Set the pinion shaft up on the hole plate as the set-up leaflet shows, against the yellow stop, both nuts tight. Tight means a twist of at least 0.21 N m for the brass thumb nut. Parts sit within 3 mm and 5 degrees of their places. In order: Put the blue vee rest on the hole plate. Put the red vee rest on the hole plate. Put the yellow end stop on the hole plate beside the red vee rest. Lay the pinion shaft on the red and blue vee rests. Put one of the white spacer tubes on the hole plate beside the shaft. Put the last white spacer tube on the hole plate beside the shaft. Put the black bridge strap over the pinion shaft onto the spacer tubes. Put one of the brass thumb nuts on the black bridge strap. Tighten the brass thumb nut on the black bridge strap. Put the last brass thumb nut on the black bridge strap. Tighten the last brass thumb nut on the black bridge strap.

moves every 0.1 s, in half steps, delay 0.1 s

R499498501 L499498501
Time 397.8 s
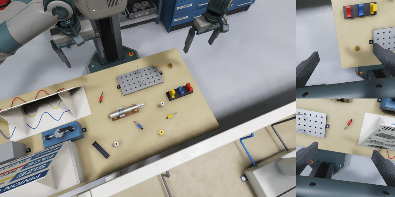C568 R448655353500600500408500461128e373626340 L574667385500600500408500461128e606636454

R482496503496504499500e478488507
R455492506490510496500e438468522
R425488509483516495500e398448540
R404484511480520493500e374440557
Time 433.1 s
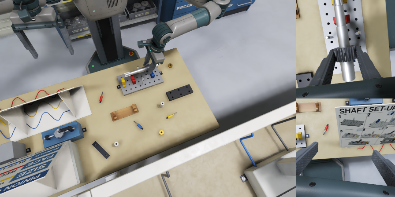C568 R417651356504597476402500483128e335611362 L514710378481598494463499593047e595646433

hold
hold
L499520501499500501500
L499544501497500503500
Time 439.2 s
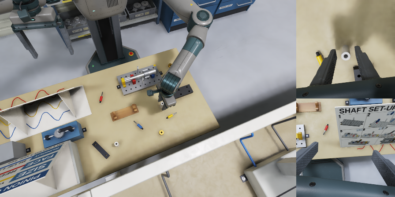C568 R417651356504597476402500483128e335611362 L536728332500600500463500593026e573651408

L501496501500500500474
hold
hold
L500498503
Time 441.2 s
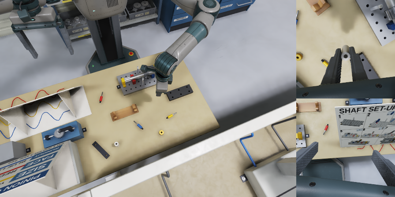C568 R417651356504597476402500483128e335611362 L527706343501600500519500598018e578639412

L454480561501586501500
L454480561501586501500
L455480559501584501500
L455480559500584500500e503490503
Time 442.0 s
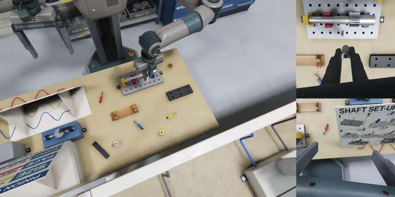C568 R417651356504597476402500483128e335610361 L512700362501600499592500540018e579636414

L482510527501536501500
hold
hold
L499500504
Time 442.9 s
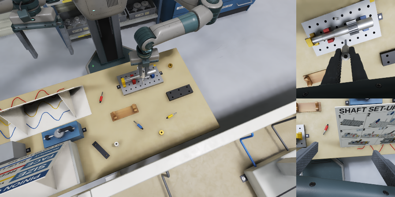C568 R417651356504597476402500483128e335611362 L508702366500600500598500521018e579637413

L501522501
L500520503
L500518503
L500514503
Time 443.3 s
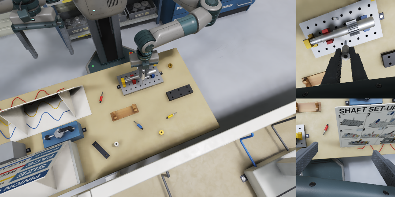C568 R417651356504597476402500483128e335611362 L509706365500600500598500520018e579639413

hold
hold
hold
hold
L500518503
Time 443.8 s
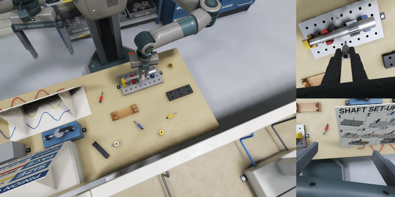C568 R417651356504597476402500483128e335611362 L508707365500600500598500520018e579640413

L500540503
L500556503
L501562501
L500562503
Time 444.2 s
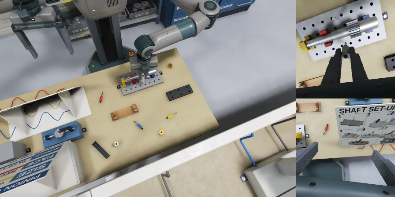C568 R417651356504597476402500483128e335611362 L509715366500600500598500520018e579645413

L500556503
L500546503
L500536503
L500522503
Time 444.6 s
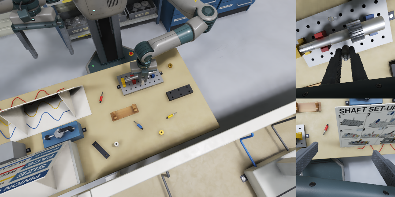C568 R417651356504597476402500483128e335611362 L508723366500600500598500520018e579650413

hold
hold
hold
L500498503500500500516
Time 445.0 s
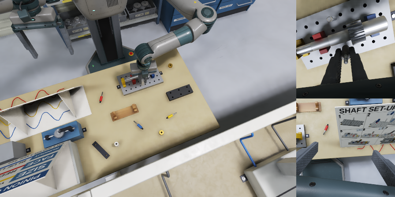C568 R417651356504597476402500483128e335611362 L508724365500600500598500520018e579651413

hold
hold
L501498501
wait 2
Re500494503
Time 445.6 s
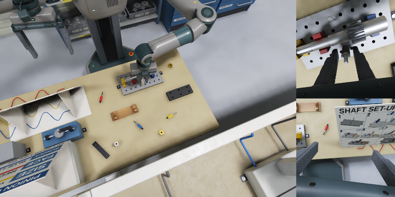C568 R417651356504597476402500483128e335611362 L508724365500600500598500520034e578651413

Re494480513
Re489468522
Re486462528
Re486458531
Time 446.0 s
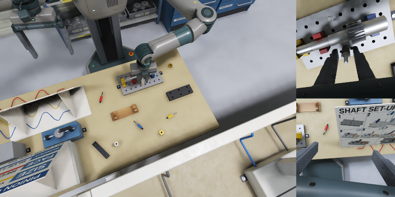C568 R417651356504597476402500483128e333606365 L508724365500600500598500520034e578651413

Re488458532
Re491456532
Re491458532
Re493458532
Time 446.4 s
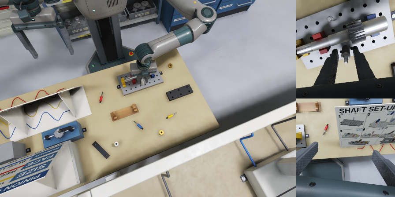C568 R417651356504597476402500483128e331599370 L508724365500600500598500520034e578651413

Re495456533
Re496454534
hold
hold
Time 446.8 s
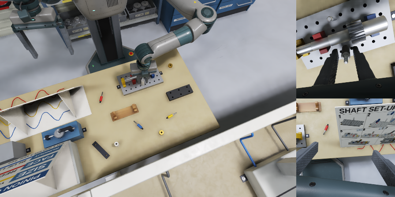C568 R417651356504597476402500483128e330592376 L508724365500600500598500520034e578651413

hold
hold
hold
R526516486500504500460 L500466503
R552536469500510500460e556482464 L502432504
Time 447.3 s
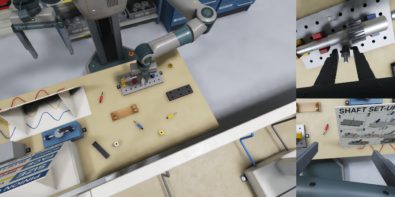C568 R417651356504597476402500483125e331592376 L508724365500600500598500520034e578651413

R578556451500514500460e587476447 L509400508
R593568443500518500460e604480437 L521394516500498500500
R600572439500518500473e614488432 L543416536500488500500
R601574437500520500500e619498432 L567452557500478500516
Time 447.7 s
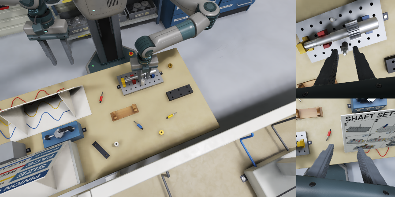C568 R429660348502597477400500491044e346588366 L510710367500600500598500520034e581641415

R599574433499520499500e619508435 L586490571500472500500
R599574430499520499500e618516436 L595512579500472500500
R595576426500520497500e614526441 L597526581501472499500
R589578421500520497500e610534445 L597530581501472499500
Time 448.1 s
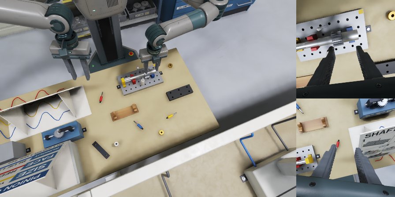C568 R445672336499597477400499502044e366589356 L524707378500600499594500535050e594642430

R580578413500520497500e605544448 L597532581500472500500
R574578408499518499500e601550453 L597530581501472501500
R567576404499518499500e595556456 L597532581501472501500
R561578399499520499500e591562461 L592532577501474499500
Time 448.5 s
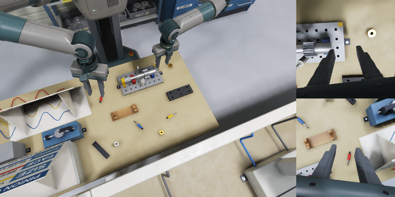C568 R459685322497598478401499513044e382596349 L540713390500600499587500549050e604645450

R553576395499520499500e586566464 L576540565501478499500
R547576390499520499500e583572467 L554544548501484499500
R541576387499520499500e580578470 L530534527
R536576385500520497500e582582474 L513518512
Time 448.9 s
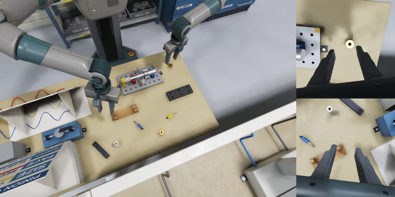C568 R468697305494598479403499524044e396607343 L552719400500600500581500559050e609648464

R533576385500520497500
R531574386499518499500
R528566399499516499500
R523554416496514499500
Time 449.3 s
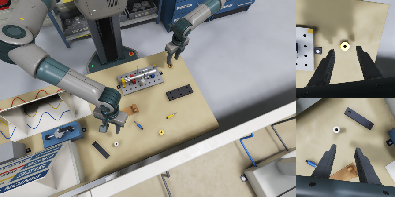C568 R474710286492598481406499535044e410621340 L553721401500600500580500560050e609648464

R514534445
hold
R501504490499502499500
R497498497
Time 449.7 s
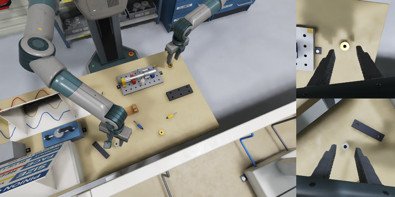C568 R477716277491598481408500539044e416627340 L553721401500600500580500560050e609648464

hold
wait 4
R497498500 L496498502
hold
hold
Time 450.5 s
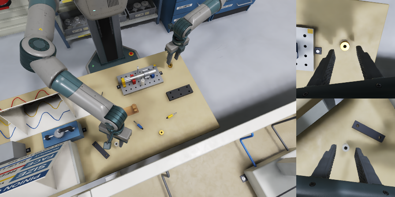C568 R476716277492598481408500540044e416627340 L553721401500600500580500560050e609648464

R496498502 L497498500
hold
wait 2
R496524502
R494548500
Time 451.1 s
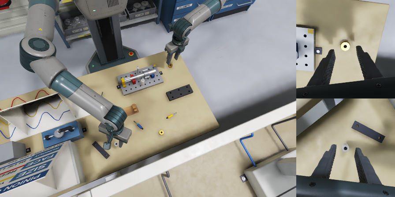C568 R476716277492598481408500540044e416628340 L553721401500600500580500560050e609648464

R494564500
R496560499
R497544500
R499528501
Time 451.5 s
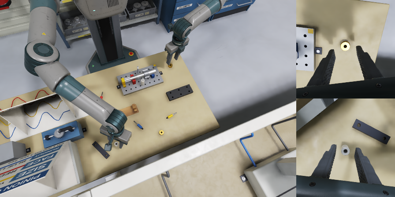C568 R476726277491598481408500540044e417634339 L553721401500600500580500560050e609648464

R499514501
hold
hold
R497498503500498500460
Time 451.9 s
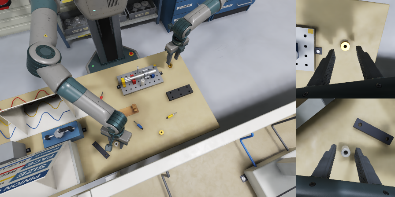C568 R476728276492598481408500540044e417635339 L553721401500600500580500560050e609648464

R497498503500498500460
R497498503500500500461
hold
hold
hold
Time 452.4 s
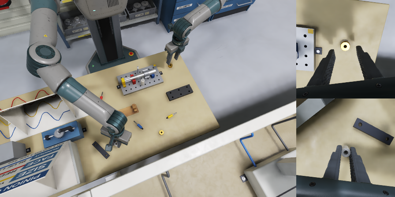C568 R476728277491598481408500539019e417635339 L553721401500600500580500560050e609648464

R499476501
R499454501
R499420504
R500400516500498500500e488440508
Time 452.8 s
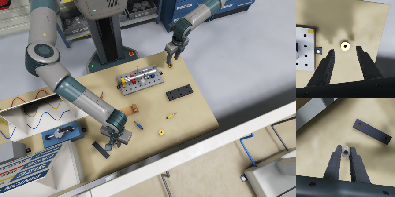C568 R476723277492598481408500539019e416632340 L553721401500600500580500560050e609648464

R507402544500488500500e476428508
R515422580500476500500e466428508
R524448609500466500500e464436508
R526466627501460499500e466444508
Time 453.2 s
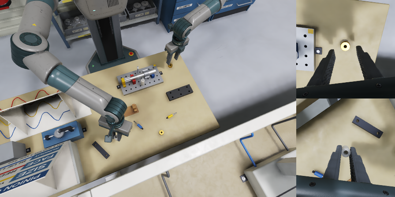C568 R478709287494598479404500530019e411619341 L553721401500600500580500560050e609648464

R529478636503458500500e474454509
R530482641503458500500
R531484643503458500500
R531484643503458500500
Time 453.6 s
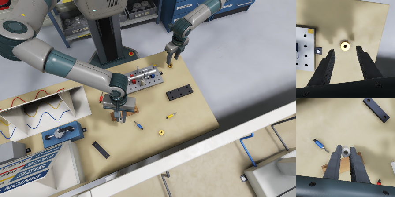C568 R484706309499598478400500506019e406611342 L553721401500600500580500560050e609648464

R531486643501458501500
R531484643503456500500e515470513
R531484643503456500500
R531484643501458499500
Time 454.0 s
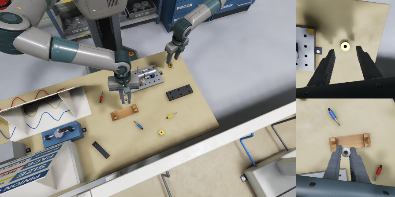C568 R489703331504598479402500482019e407605345 L553721401500600500580500560050e609648464

R531486643500458500500
R533484641500458500500
R530484641501458501500e548478518
R530484641503458500500e552480520
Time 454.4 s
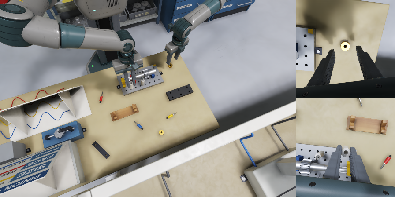C568 R495701354509598480409500460019e414601347 L553721401500600500580500560050e609648464

R530484641503458500500e557478524
R530486638503458500500e561482525
R524498620503464500500
R519510597501472499500
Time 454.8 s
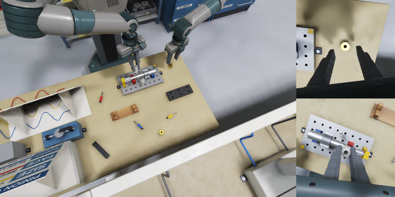C568 R500699377513598483420500440019e423597352 L553721401500600500580500560050e609648464

R511514560500482500500 L497498500
hold
hold
hold
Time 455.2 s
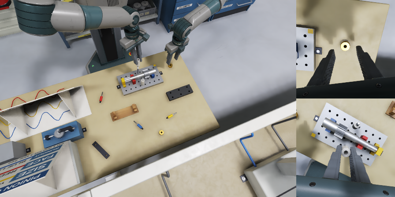C568 R501701384514598484425500434019e428597353 L553721401500600500580500560050e609648464

hold
R496508502
R494518500
R496522499
R497522500500498500500
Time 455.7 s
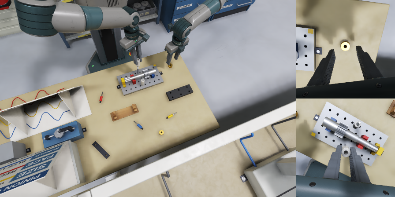C568 R501703384514598484425500434019e429599352 L553721401500600500580500560050e609648464

R497520500
R497518500
hold
R499506501
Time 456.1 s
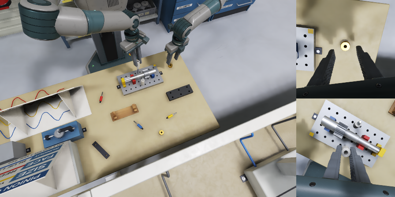C568 R501706384514598485426500433019e430601352 L553721401500600500580500560050e609648464

hold
hold
hold
R496518502
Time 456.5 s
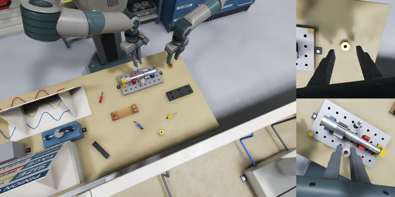C568 R501707384514598485426500433019e430602352 L553721401500600500580500560050e609648464

R496540502
R496556502e519538490
R499562501e522544490
R499560501e521542492
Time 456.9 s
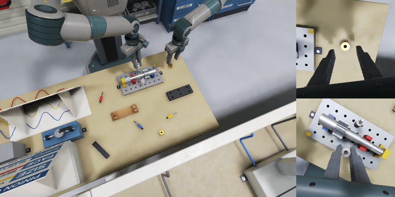C568 R501713384514598485426500433019e431605351 L553721401500600500580500560050e609648464

R499556501e518544492
R496546502e512538492
R497536503e509532492
Re507522495
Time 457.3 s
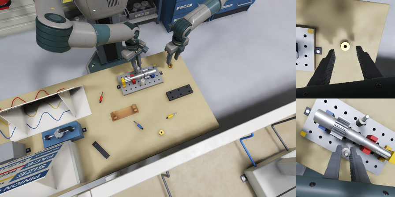C568 R501723384514598485426500433019e435613349 L553721401500600500580500560050e609648464

R499510501
hold
hold
R499500501501500499515
hold
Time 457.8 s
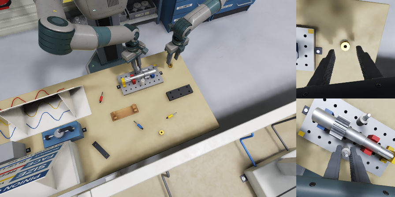C568 R501724384514598485426500433019e435614349 L553721401500600500580500560050e609648464

hold
R497498500
hold
hold
R497460500 L502468515500492500500
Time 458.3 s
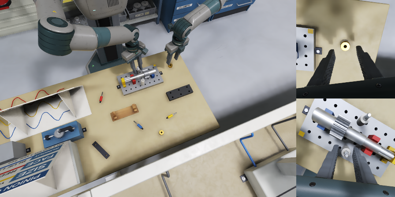C568 R501725384514598485426501433034e435614349 L553721401500600500580500560050e609648464

R496424499e478440513 L509440532500486500500
R494392492e463422515 L520416555500474500500
R488386481499504501500 L527410575500466500500
R477408453499516501500 L529418579500464500500
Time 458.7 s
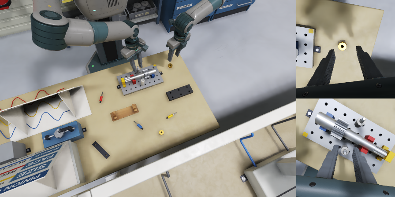C568 R501713383514598485426501433034e430603351 L555712406500600500574500567050e611643472

R467440425500530500540 L525432571500468500500
R457476398500542500540 L517456547
R449498380500546500540e428508479 L506476524
R446510371500548500540e431516479 L501490508
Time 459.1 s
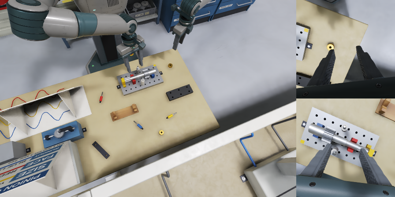C568 R496704371512598483416500446088e418600349 L559702417500600499563501578050e612640483

R443514369500550500530e435520480
R443516369500550500500e441524479 L497496503500498500500
R443516369499550501500
R443516369499548501500 L499498501
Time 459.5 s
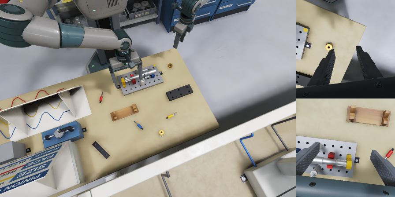C568 R487706349506598481404500472121e407603345 L559701417500600499562500579050e612640483

R443516369497548500500
R443516369497548500500
R443516369497550500500
R444516370500550500500e480530490
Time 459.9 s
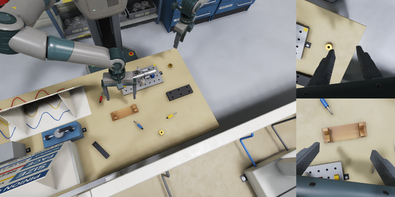C568 R479709327500598480400500499121e400608343 L559701417500600499561501579050e612640484

R444514370499550499500
R443516369497548500500
R443516372497548500500
R441514370497548500500
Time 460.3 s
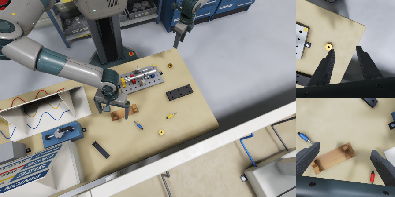C568 R470712306494598481404500527121e398614341 L559701417500600499561501579050e612640484

R443516372497548500500
R444516370497550500500
R446518374500548500500
R454524392500542500500
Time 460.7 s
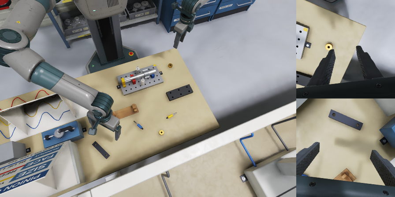C568 R461715284489598483415499552121e401622339 L559701417500600499561501579050e612640484

R462530416497532500500
R476526449
hold
R497504492497502500500
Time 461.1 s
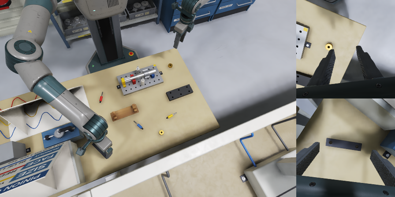C568 R455719271486598485425499566121e406629338 L559701417500600499561500579050e612640484

L497498503
hold
R499498501
hold
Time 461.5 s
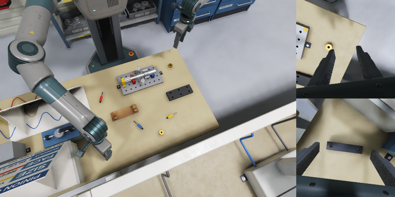C568 R455720270486598485425500567121e406630338 L559702417500600499561501579050e612640484

R497502503
R497526503
R497554503
R499574501e520546499
R499574501500500497500
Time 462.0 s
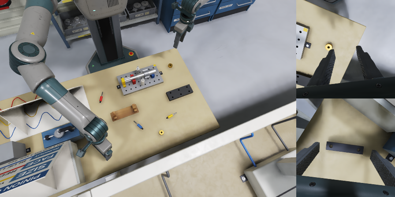C568 R455725270486598485425500567121e407633338 L559701417500600499561501579050e612640484

R499556501
R497536503
hold
hold
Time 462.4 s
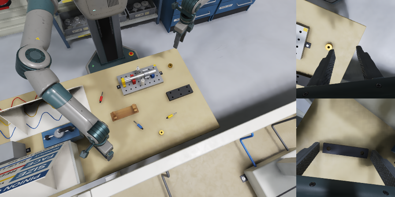C568 R455734270487598485425500567121e408637338 L559702417500600500561500579050e612640484

R499502501
R499500501500500500460
R499500501500500500460
R499498501500500500460
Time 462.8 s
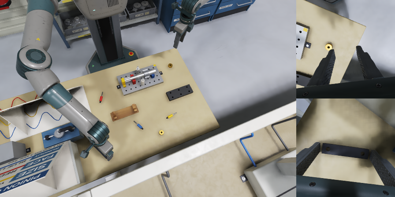C568 R455735270487598485426500567108e408638338 L559702417500600499561501579050e612640484

R499498501500500500490
R499498501500500500490
R497498503500500500490
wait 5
R499478501
R499454501
R499418501
